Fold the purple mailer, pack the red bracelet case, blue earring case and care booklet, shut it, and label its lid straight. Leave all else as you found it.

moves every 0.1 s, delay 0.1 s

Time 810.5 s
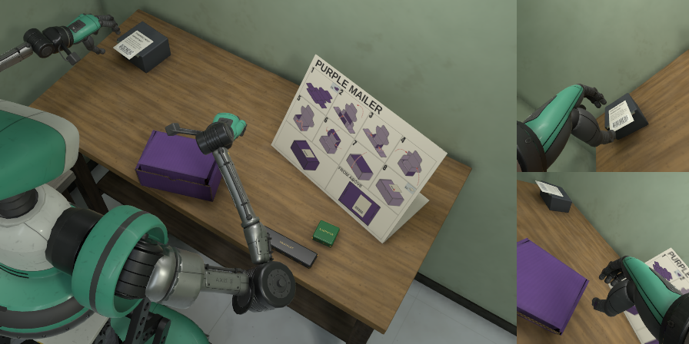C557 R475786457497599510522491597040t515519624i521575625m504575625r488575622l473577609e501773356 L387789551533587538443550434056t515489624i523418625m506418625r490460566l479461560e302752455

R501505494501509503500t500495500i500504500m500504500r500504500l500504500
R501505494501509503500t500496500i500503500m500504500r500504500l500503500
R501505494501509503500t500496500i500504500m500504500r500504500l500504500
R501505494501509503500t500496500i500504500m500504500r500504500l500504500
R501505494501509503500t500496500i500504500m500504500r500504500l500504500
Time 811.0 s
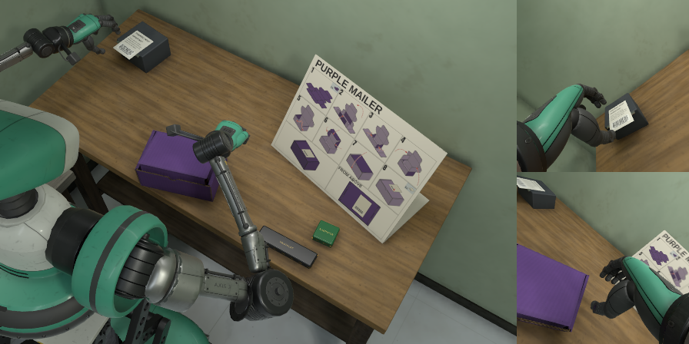C557 R475789454493599513539491592053t515513624i521581625m504581625r488581622l473584609e500775352 L387789551533587538443550434056t515489624i523418625m506418625r490460566l479461560e302752455

R501505494500509503500t500495500i500504500m500504500r500504500l500504500
R501505495500509503500i500504500m500504500r500504500l500503500
R501505495501509503500t500495500i500504500m500504500r500504500l500501500
R502505494501509504500i500504500m500504500r500504500l500503499
R502505493501509504500t500495500i500505500m500504500r500505500l500504499
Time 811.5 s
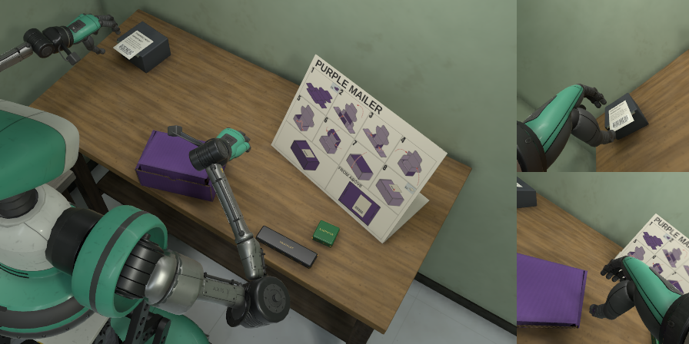C557 R476792451489598516554493584066t515506624i521587625m504587625r487588622l473589609e498777349 L387789551533587538443550434056t515489624i523418625m506418625r490460566l479461560e302752455

R501505494501509503500i500504500m500504500l500504499
R501505494500509503500t501495500i500504500m500505500r500504500l500504499
R501506494500509503500t501496500i500504500m500504500r500504500l500504499
R500506494501509503500t500495500i500505500m500505500r500505500l500504498
R500506494501509503500t500496500i500504500r500504499l500504498
